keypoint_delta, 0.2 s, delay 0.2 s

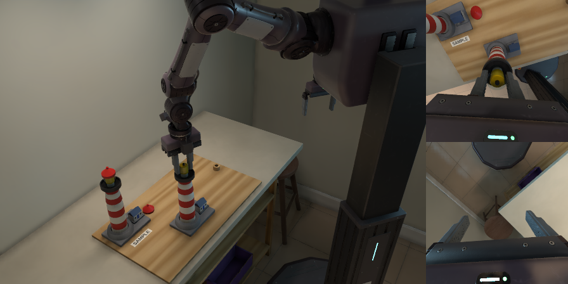R 401 807 1407, 0 100 0, -96 0 -30, 110. L -108 767 996, 0 100 0, 85 0 52, 35. Base. Camera 1021, -1 56 83, 100 2 0

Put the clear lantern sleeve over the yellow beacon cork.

R501500500 L501504500510500506488500493 B500500500
